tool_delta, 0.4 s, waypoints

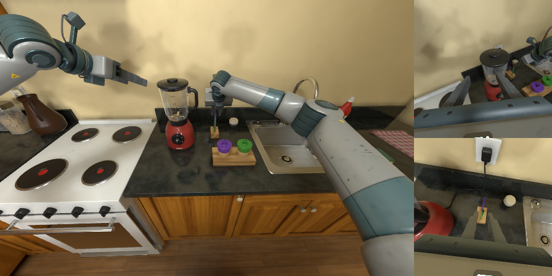R 53 377 709, -1 82 57, 100 0 3, 28. L -273 153 537, 27 50 82, 95 0 -31, 76. Base. Head 0 38. Camera 563, 0 62 79, 100 0 0

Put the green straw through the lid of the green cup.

R500499542 B500500500
